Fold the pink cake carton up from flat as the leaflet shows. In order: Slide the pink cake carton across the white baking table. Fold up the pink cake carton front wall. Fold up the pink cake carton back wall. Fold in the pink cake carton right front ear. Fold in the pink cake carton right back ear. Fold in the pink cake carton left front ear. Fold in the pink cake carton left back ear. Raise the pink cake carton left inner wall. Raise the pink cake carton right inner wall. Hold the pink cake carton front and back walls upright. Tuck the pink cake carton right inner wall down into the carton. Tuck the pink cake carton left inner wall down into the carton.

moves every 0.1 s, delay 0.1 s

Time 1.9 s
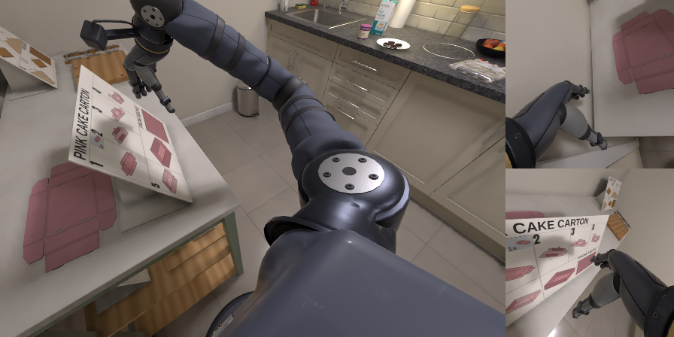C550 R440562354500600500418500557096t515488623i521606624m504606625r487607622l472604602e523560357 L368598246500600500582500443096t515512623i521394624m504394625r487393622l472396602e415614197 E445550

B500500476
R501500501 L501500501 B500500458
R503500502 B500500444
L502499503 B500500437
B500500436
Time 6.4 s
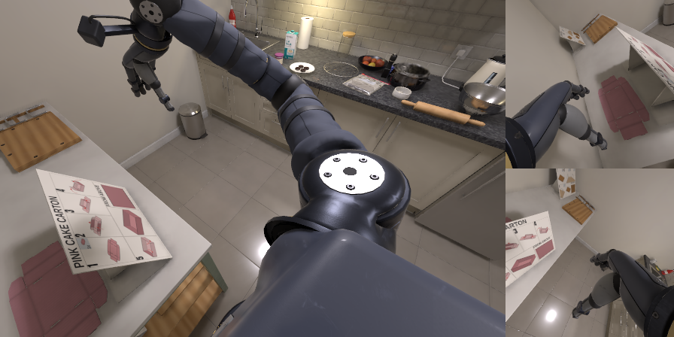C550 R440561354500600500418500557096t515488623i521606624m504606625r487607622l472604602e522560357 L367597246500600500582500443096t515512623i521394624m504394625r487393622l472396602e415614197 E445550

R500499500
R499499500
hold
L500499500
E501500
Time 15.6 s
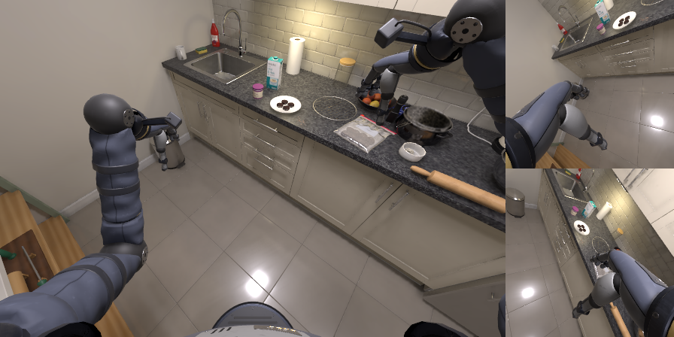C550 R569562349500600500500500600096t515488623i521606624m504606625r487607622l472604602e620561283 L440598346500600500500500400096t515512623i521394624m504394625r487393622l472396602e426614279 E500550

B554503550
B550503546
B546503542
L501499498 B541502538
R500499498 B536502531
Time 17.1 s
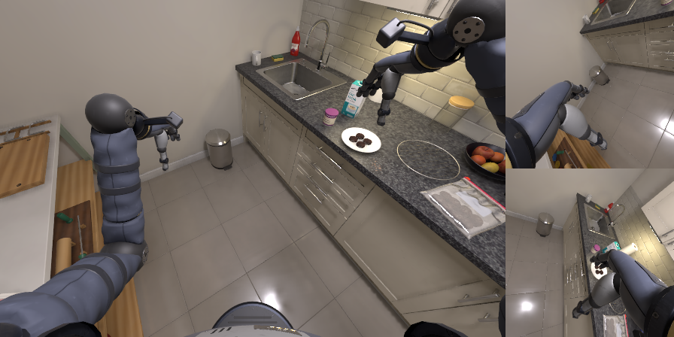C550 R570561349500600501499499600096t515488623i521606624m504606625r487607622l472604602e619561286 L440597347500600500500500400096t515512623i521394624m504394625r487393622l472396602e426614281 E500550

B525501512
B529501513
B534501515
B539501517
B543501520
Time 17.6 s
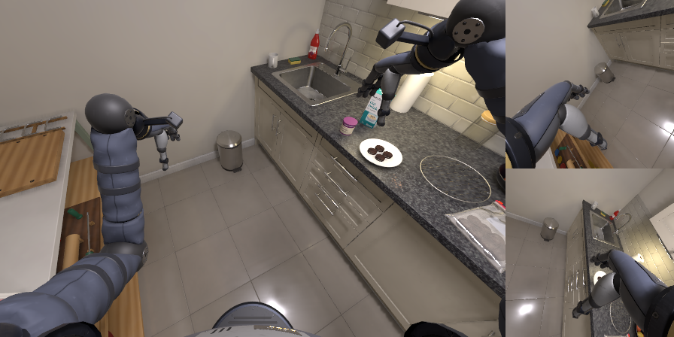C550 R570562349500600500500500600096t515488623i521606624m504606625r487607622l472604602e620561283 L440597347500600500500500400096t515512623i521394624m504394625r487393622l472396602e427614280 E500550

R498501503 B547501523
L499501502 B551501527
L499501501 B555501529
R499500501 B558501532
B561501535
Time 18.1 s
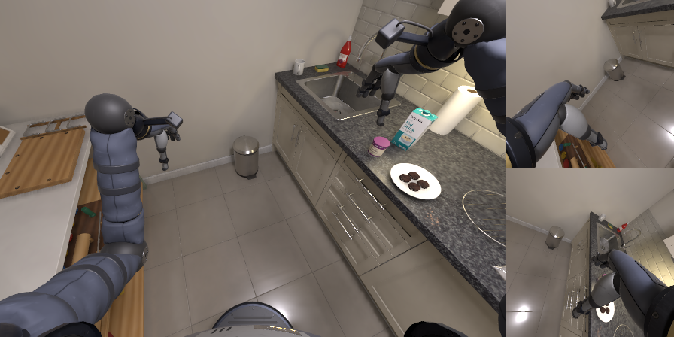C550 R570562349500600500499500600096t515488623i521606624m504606625r487607622l472604602e620561283 L440597347500600500500500400096t515512623i521394624m504394625r487393622l472396602e427614279 E500550

B563501538
B566501540
B568502542
L498500500 B570502545
R498500501 B571502546
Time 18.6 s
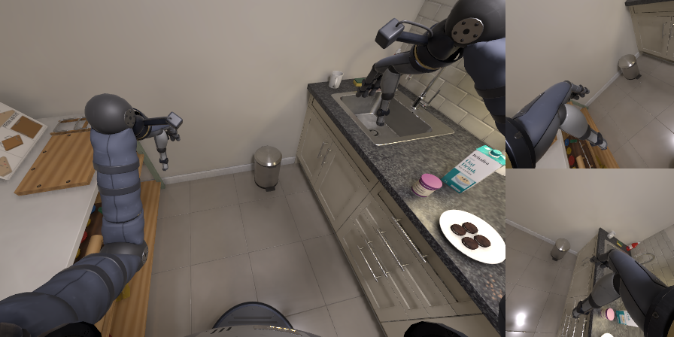C550 R569562349500600500499500600096t515488623i521606624m504606625r487607622l472604602e618561289 L440598347500600500500500400096t515512623i521394624m504394625r487393622l472396602e425614282 E500550

B572502546
B572503548
B573503548
B573503547
B572503546
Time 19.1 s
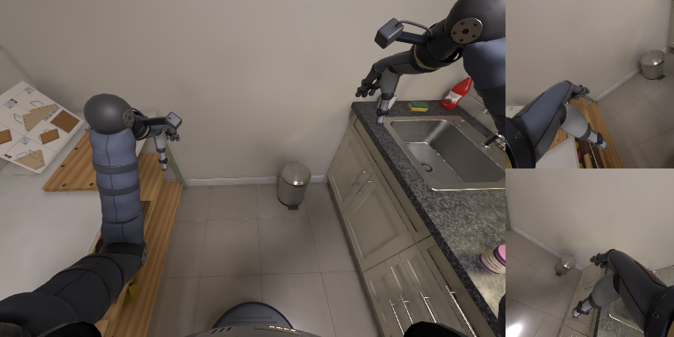C550 R569562349500600500499500600096t515488623i521606624m504606625r487607622l472604602e620561283 L440597346500600500500500400096t515512623i521394624m504394625r487393622l472396602e426614279 E500550

B571503546
B570503545
B569503544
B567503543
R499499499 B565502541
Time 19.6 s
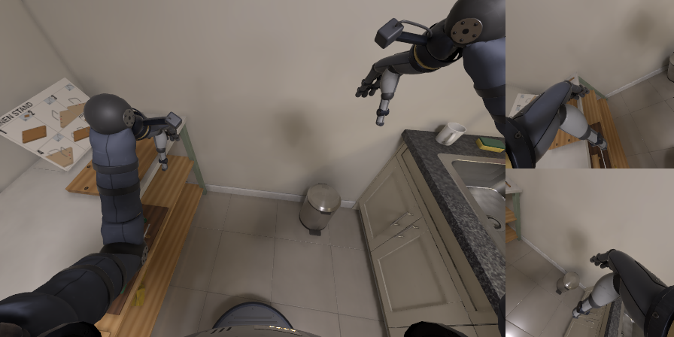C550 R569562349500600500499500600096t515488623i521606624m504606625r487607622l472604602e620561283 L440598346500600500500500400096t515512623i521394624m504394625r487393622l472396602e426614279 E500550

B562502539
L500500499 B559502538
B555502536
B552502533
B549502531
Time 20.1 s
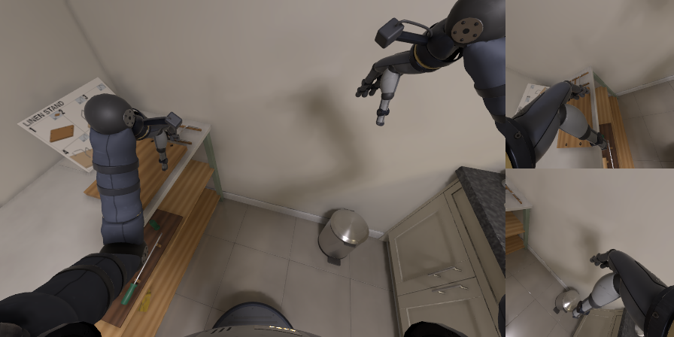C550 R569562349500600500499500600096t515488623i521606624m504606625r487607622l472604602e620561283 L440598346500600500500500400096t515512623i521394624m504394625r487393622l472396602e427614279 E500550

B545502528
B540501525
B535501521
R501499497 B531501519
B527501517
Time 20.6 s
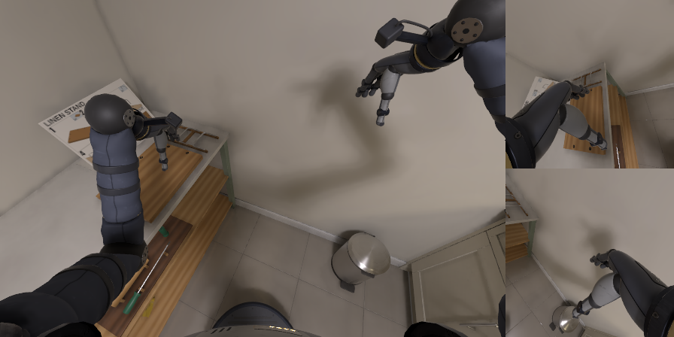C550 R569562349500600500499500600096t515488623i521606624m504606625r487607622l472604602e620560282 L440598346500600500500500400096t515512623i521394624m504394625r487393622l472396602e427614278 E500550

R501499497 L501499498 B522501513
B516501510
L501499499 B511501507
B506501504
B503500504
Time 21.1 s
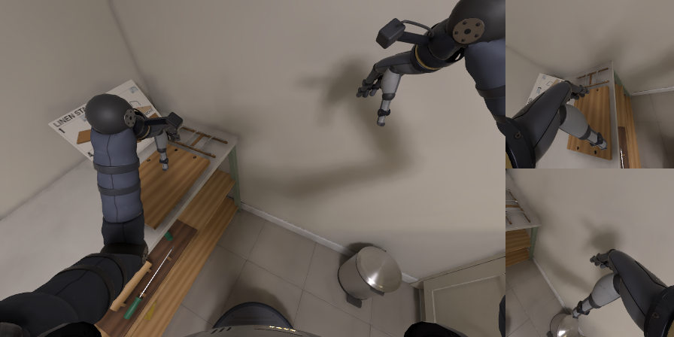C550 R570562349500600500499500600096t515488623i521606624m504606625r487607622l472604602e620560282 L440598346500600500500500400096t515512623i521394624m504394625r487393622l472396602e427614279 E500550

B502501510
B504501520
R497500502 L498501501 B508501531
L497501502 B511501539
B513501546
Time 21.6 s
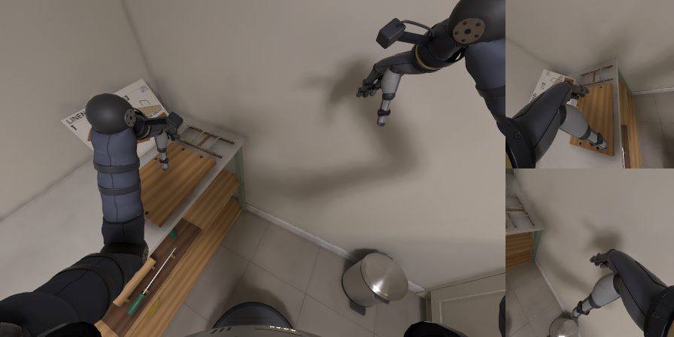C550 R570562349500600501500499600096t515488623i521606624m504606625r487607622l472604602e619561284 L440597347500600500500500400096t515512623i521394624m504394625r487393622l472396602e426614280 E500550

L498501501 B515501553
B517501560
R499499499 B519502566
B520502571
L498501501 B521502574
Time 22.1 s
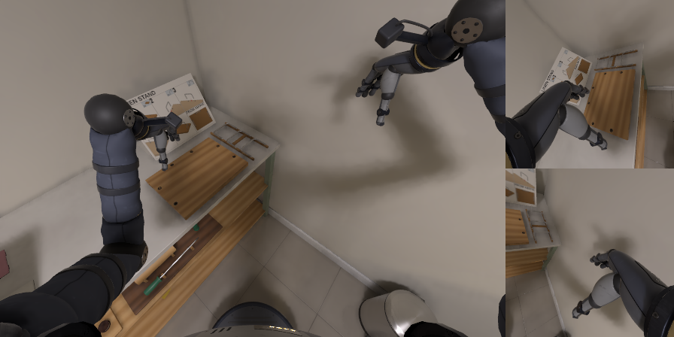C550 R569562349500600500500500600096t515488623i521606624m504606625r487607622l472604602e619561284 L440597347500600500500500400096t515512623i521394624m504394625r487393622l472396602e426614280 E500550

B521502576
B522502578
L499499498 B522502579
B521502577
B520502574
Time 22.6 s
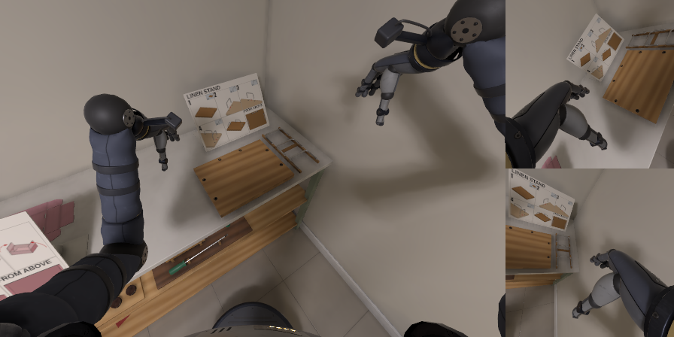C550 R569562349500600500499500600096t515488623i521606624m504606625r487607622l472604602e618560288 L440598346500600500500500400096t515512623i521394624m504394625r487393622l472396602e425614278 E500550

R499500499 B519502570
B518502565
B516502558
B514502550
R501499498 L501499499 B512501542
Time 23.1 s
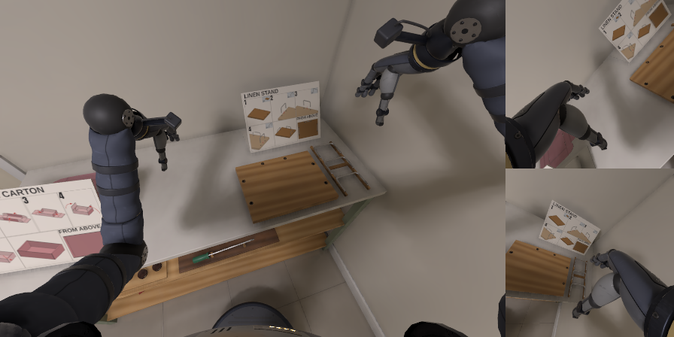C550 R569562349500600500499500600096t515488623i521606624m504606625r487607622l472604602e619561286 L440598346500600500500500400096t515512623i521394624m504394625r487393622l472396602e426614278 E500550

B509501533
R502499498 L502499499 B506501525
B503501516
R502500498 L502499499
R502500498
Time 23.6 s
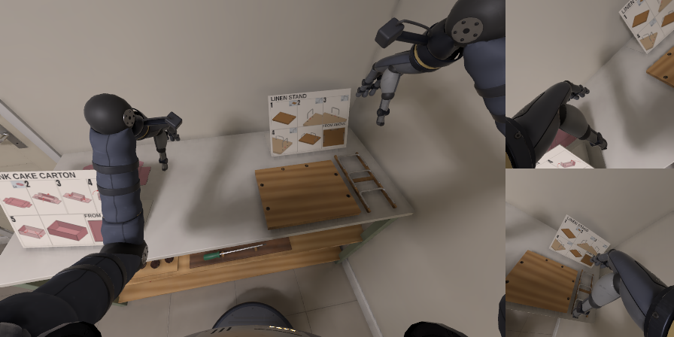C550 R570562349500600500499500600096t515488623i521606624m504606625r487607622l472604602e620560283 L440598346500600500500500400096t515512623i521394624m504394625r487393622l472396602e427614279 E500550

hold
hold
hold
hold
hold
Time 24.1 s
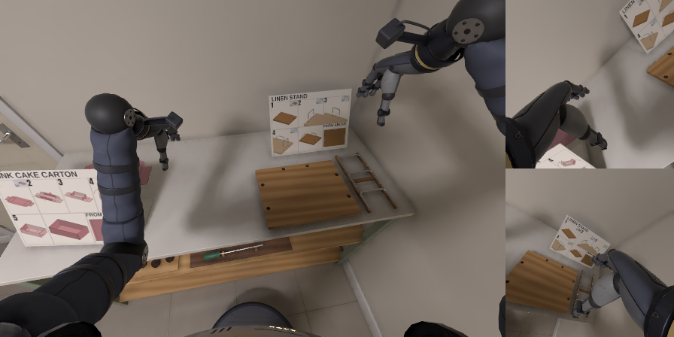C550 R570562349500600500499500600096t515488623i521606624m504606625r487607622l472604602e620561283 L440598347500600500500500400096t515512623i521394624m504394625r487393622l472396602e427614279 E500550

hold
hold
B500500501
B501500504
B501500510
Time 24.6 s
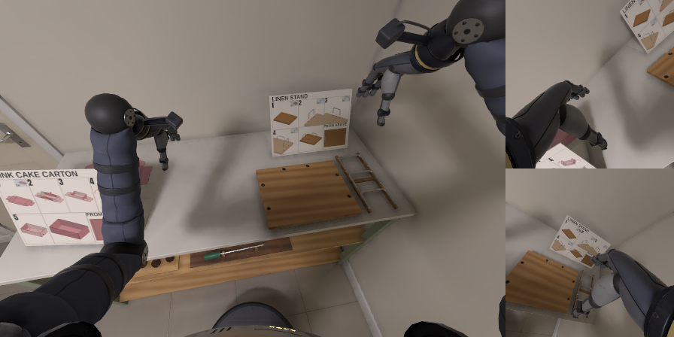C550 R570562349500600500500500600096t515488623i521606624m504606625r487607622l472604602e620561283 L440597347500600500500500400096t515512623i521394624m504394625r487393622l472396602e427614279 E500550

B502500516
B503500523
B504500528
R498500501 L498500500 B504500534
B505500539
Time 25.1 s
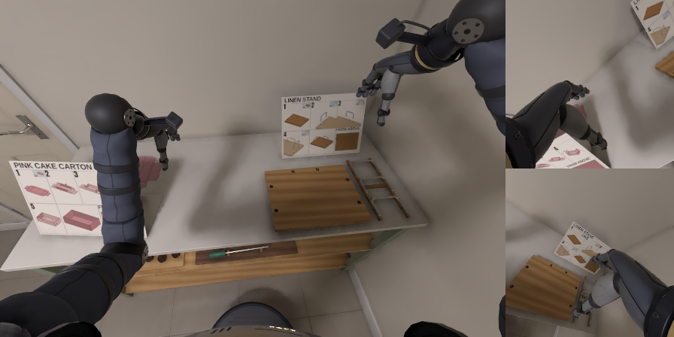C550 R570562349500600500499500600096t515488623i521606624m504606625r487607622l472604602e619561285 L440597347500600500500500400096t515512623i521394624m504394625r487393622l472396602e426614279 E500550

B506500545
B507500550
B507500556
B507501560
B508501565
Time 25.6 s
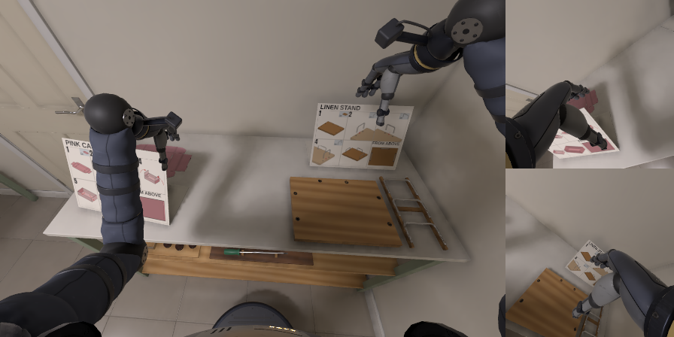C550 R569562349500600500500500600096t515488623i521606624m504606625r487607622l472604602e618561286 L440597346500600500500500400096t515512623i521394624m504394625r487393622l472396602e425614278 E500550

L499500499 B509501569
R498500500 B509501572
B509501575
B509501578
L499500499 B510501580
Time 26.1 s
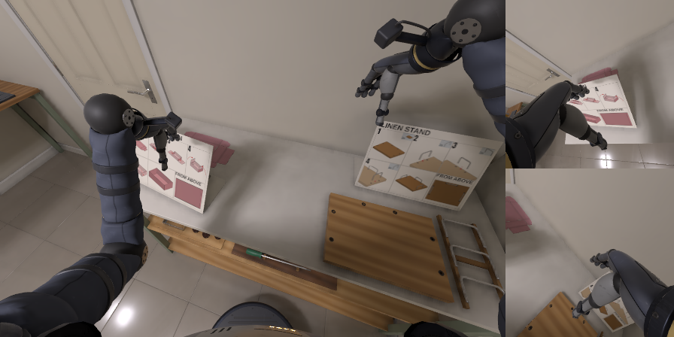C550 R569562349500600500499500600096t515488623i521606624m504606625r487607622l472604602e620561283 L440598346500600500500500400096t515512623i521394624m504394625r487393622l472396602e427614279 E500550

R499499499 B510501582
B510501583
B511501585
B511501585
B510501585
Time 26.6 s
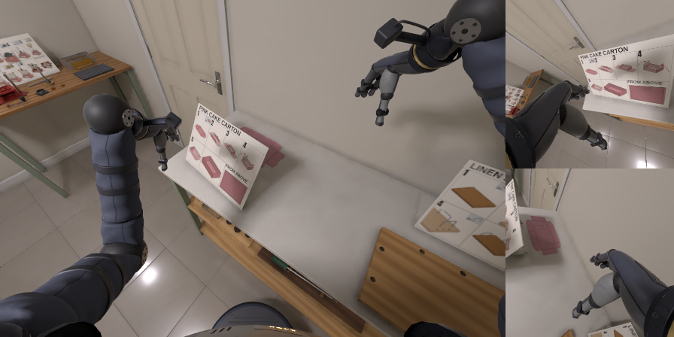C550 R569562349500600500499500600096t515488623i521606624m504606625r487607622l472604602e620561283 L440598346500600500500500400096t515512623i521394624m504394625r487393622l472396602e427614279 E500550

B510502585
B510502584
B510502581
B510502579
B510502578
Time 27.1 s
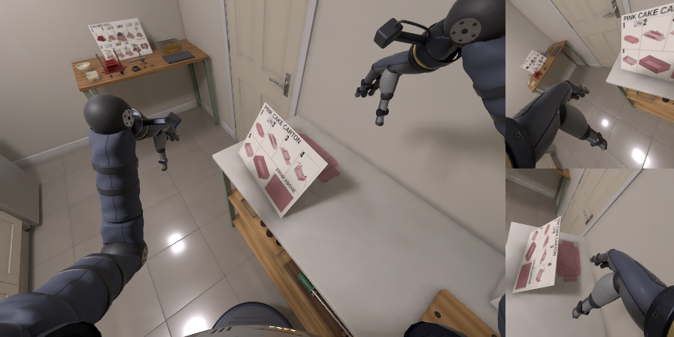C550 R569562349500600500499500600096t515488623i521606624m504606625r487607622l472604602e618561288 L440598346500600500500500400096t515512623i521394624m504394625r487393622l472396602e425614277 E500550

B509502575
B508502571
B508502568
B508502565
B507502560
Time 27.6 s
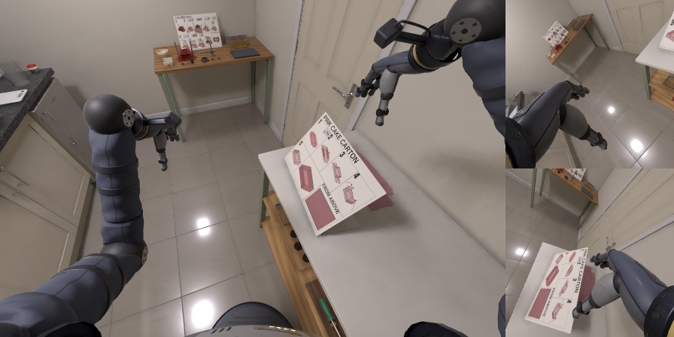C550 R569562349500600500499500600096t515488623i521606624m504606625r487607622l472604602e620561283 L440598346500600500500500400096t515512623i521394624m504394625r487393622l472396602e427614279 E500550

R501500500 B506502554
B506502550
L501499499 B505502546
B504502540
B503502535
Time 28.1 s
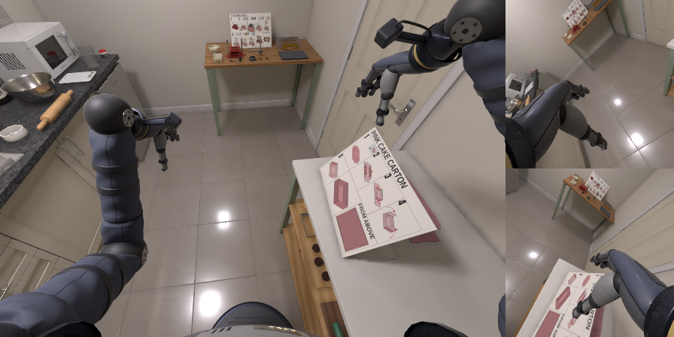C550 R569562349500600500499500600096t515488623i521606624m504606625r487607622l472604602e620561283 L440598346500600500500500400096t515512623i521394624m504394625r487393622l472396602e427614279 E500550

L501500500 B503502529
R501500499 B502502523
B501502516
R502500498 L502499500 B500502511
R502499498
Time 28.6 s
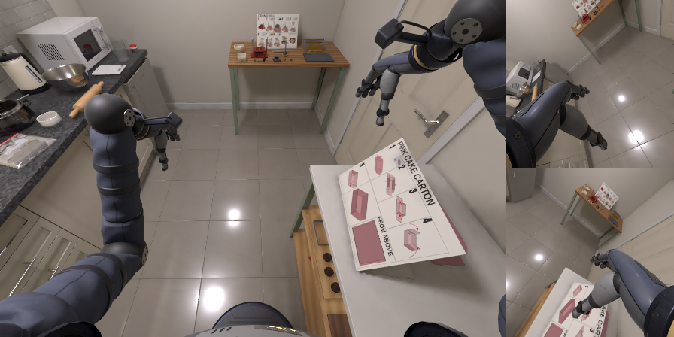C550 R570562349500600500499500600096t515488623i521606624m504606625r487607622l472604602e620561283 L440598347500600500500500400096t515512623i521394624m504394625r487393622l472396602e427614279 E500550

hold
hold
hold
hold
hold
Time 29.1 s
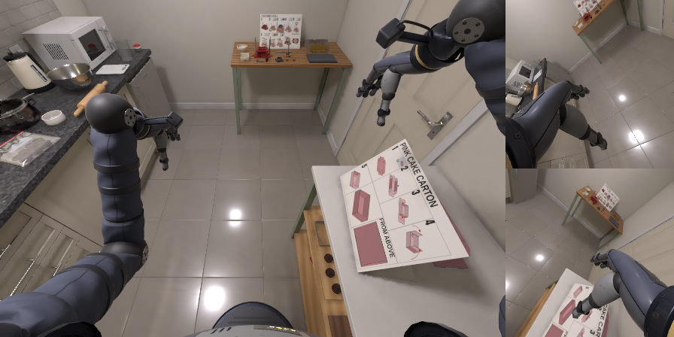C550 R570562349500600500500500600096t515488623i521606624m504606625r487607622l472604602e620561283 L440597347500600500500500400096t515512623i521394624m504394625r487393622l472396602e427614279 E500550

hold
B500500500
E489499
E465497
E431495
E398493
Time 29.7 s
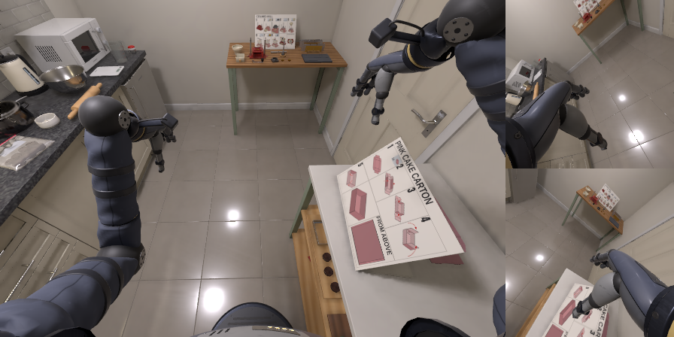C550 R564562352500600500495500600096t515488623i521606624m504606625r487607622l472604602e618561288 L435598344500600500505500400096t515512623i521394624m504394625r487393622l472396602e425614276 E497550

E373492
E361491
E363491
E380491
E408493
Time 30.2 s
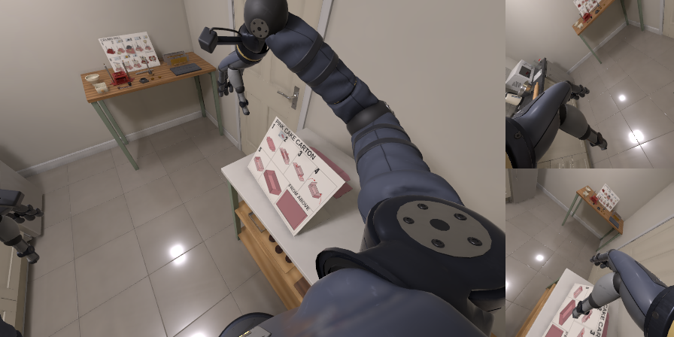C547 R477563365500600500436500577096t515488623i521606624m504606625r487607622l472604602e558562346 L378599281500600500563500423096t515512623i521394624m504394625r487393622l472396602e410615220 E461547

E444496
hold
hold
hold
hold
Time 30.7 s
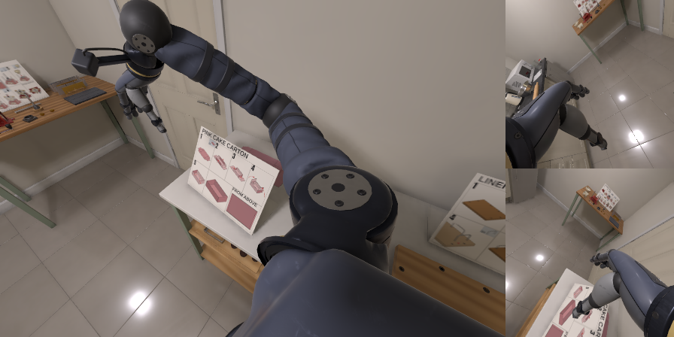C546 R433563350500600500415500553096t515488623i521606624m504606625r487607622l472604602e516562357 L367599239500600500585500447096t515512623i521394624m504394625r487393622l472396602e417616192 E442546

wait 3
Rt500497499i500504498m500502499
Rt500489495i500513494m500508496r500505498l500502499
Rt500482490i500517490m500516490r500511493l499507495
Rt500481487i500520485m500518487r500520487l498515488
Rt503486488i500514487m500511490r500515489l498516485
Rt500493492i500508491m500509492
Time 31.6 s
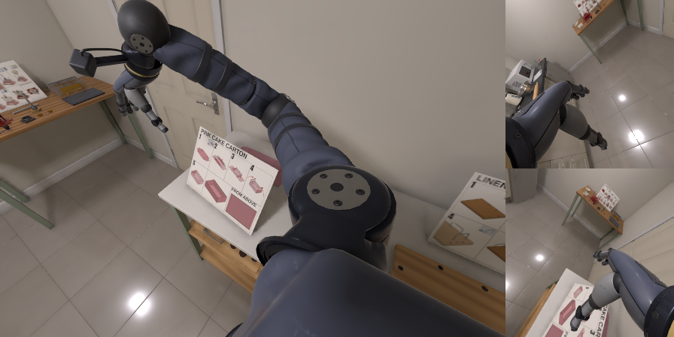C546 R433563350500600500415500552096t515471614i521622616m504621616r487618615l471611598e516562357 L367599238500600500585500447096t515512623i521394624m504394625r487393622l472396602e417616191 E442546

Rt501497496r500506494l500505494
Rt498499499l500504496
Rt499500500
R500500499l499504495
R499502498498500500500
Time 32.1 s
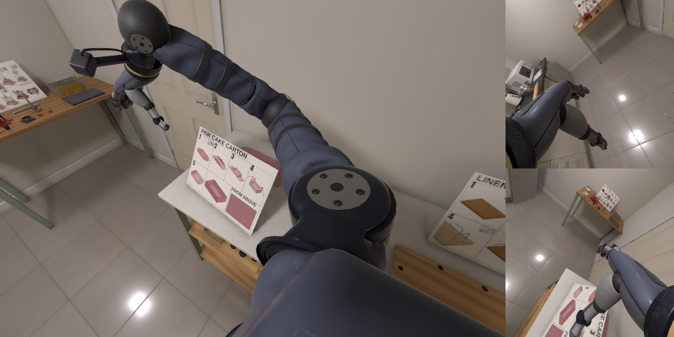C546 R433563350500600500415500552096t515464606i521630607m504630608r487631604l470623586e516562357 L367599238500600500585500447096t515512623i521394624m504394625r487393622l472396602e417616191 E442546

R497504495495499501500
R495505492493499501500l500501499e504500501
R494507490491498502500e505497501
R493508488489498502500e503501500
R492509485486499502500e503502500
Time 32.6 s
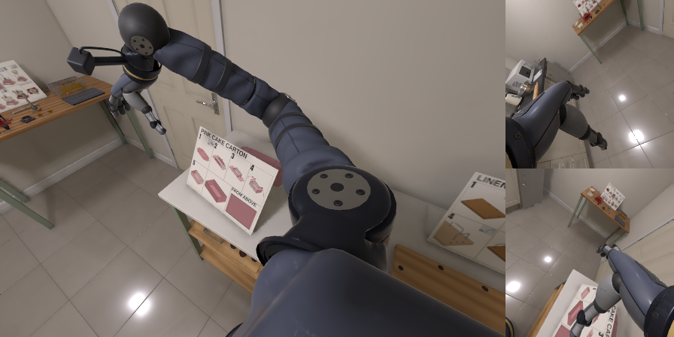C546 R431565346498600490414504551096t515464606i521630607m504630608r487631604l469625583e517562357 L367599238500600500585500447096t515512623i521394624m504394625r487393622l472396602e417616191 E442546

R491509482482500503500e504501500
R491508480479500503500e505502500
R491507478477501503500e506502500
R491505478474503503500e507502500
R490501478471504503500e507502500
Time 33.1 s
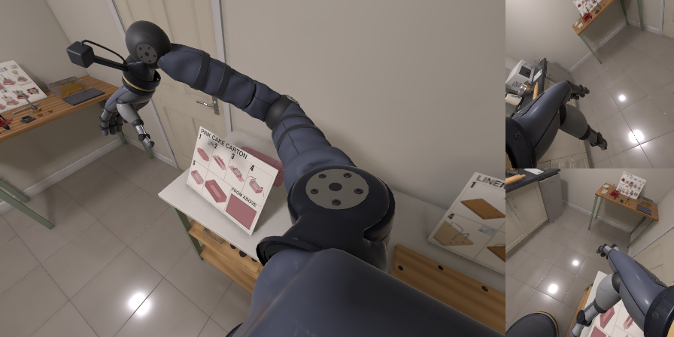C546 R426570335494590457413517547096t515464606i521630607m504630608r487631604l469625583e519563357 L367599238500600500585500447096t515512623i521394624m504394625r487393622l472396602e417616191 E442546

R489498480468506502500e507502500
R488494483465509502500e510499501
R487490488463511501500e512499501
R486485495461514500500e510501500
R485483504458516499500e510504499
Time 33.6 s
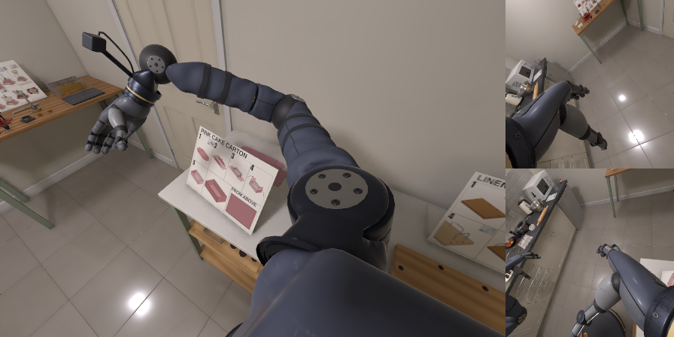C546 R419566323483549415418541540096t515464606i521630607m504630608r487631604l469625583e523563358 L367599238500600500585500447096t515512623i521394624m504394625r487393622l472396602e417615192 E442546

R483483514456519498500e511504499
R482484526454522497500e510500500
R482487540453524496500e512500500
R484492554452526495500e512503499
R487500566451528494500e511502499
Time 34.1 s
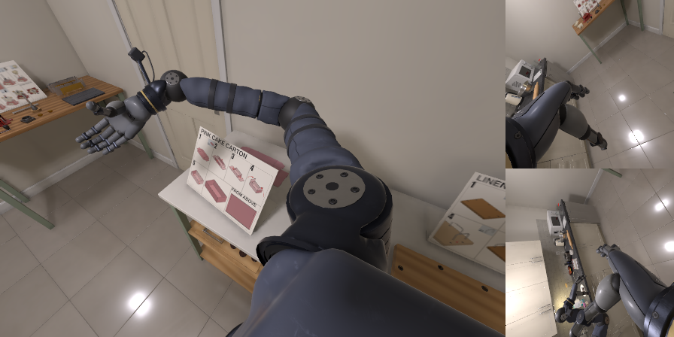C546 R409555333450476417433571520096t515464606i521630607m504630608r487631604l469625583e529564358 L367599238500600500585500447096t515512623i521394624m504394625r487393622l472396602e417616191 E442546

R492511576451531493500e512500499
R500523584451533493500e512500499
R510536588451534493500e512500499
R522548590451536493500e511500499
R534556588452537494500e514498498
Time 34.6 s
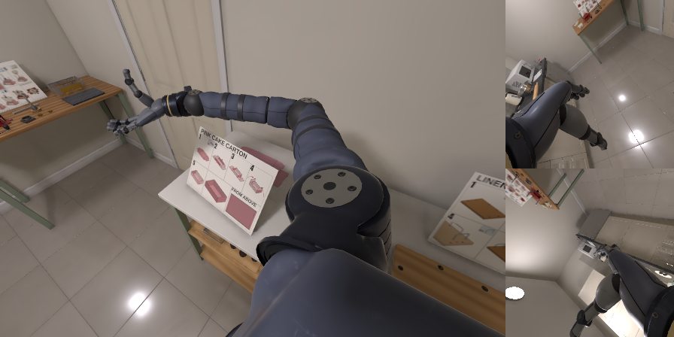C546 R406565384418445512443580479096t515464606i521630607m504630608r487631604l469625583e536565357 L367599238500600500585500447096t515512623i521394624m504394625r487393622l472396602e417616191 E442546

R545555582453537496500
R553544575455537500500
R558530566457536506500
R562523557458535510500
R563521547460534512500
